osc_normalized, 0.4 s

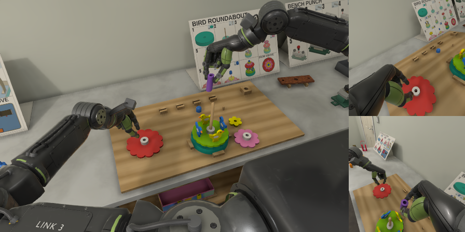R 493 -16 245, -21 37 -91, 87 50 1, 6, tips 15 31 124, 16 59 126, 7 45 65, -10 41 59, -21 41 53. L 515 233 79, -10 -36 -93, -96 26 0, 10, tips 15 -29 124, 15 -65 125, 6 -43 74, -10 -40 66, -21 -39 59. Base. Camera -38 265 641, 70 -21 -68, -32 -95 -4

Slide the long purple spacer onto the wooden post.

[-0.262, 0.046, -0.032, 0.034, 0.030, 0.003, 1.00, 0.000, 0.000, 0.000, 0.000, 0.000, 0.000, 0.000, 0.000, 0.000, 0.000, 0.000, 0.000, 0.000, 0.000, 0.000, 0.000, 0.000, 0.000, 0.000, 0.000, 0.000, 0.80, 0.000, 0.000, 0.000, 0.000, 0.000, 0.000, 0.000, 0.000, 0.000, 0.000, 0.000, 0.000, 0.000, 0.000, 0.000, 0.000, 0.000, 0.000]
